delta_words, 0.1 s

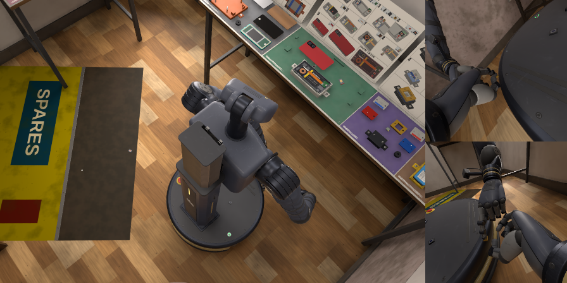R 383 1883 548, -76 64 -7, -12 -3 99, 10, tips 17 29 106, 18 65 108, 7 43 75, -10 40 66, -21 39 60. L 342 1903 606, 7 98 -20, -30 21 93, 0, tips 32 -78 94, 29 -110 121, 5 -40 64, -10 -38 58, -22 -37 55. Base. Camera 2164, 3 92 40, 100 -4 0

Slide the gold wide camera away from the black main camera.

R right 0 close 1t500500500i500500499m500500500r499500500l501500500 L right 2 cw 1t501500500i500501501m500500500r500500500l500500500 B500500500
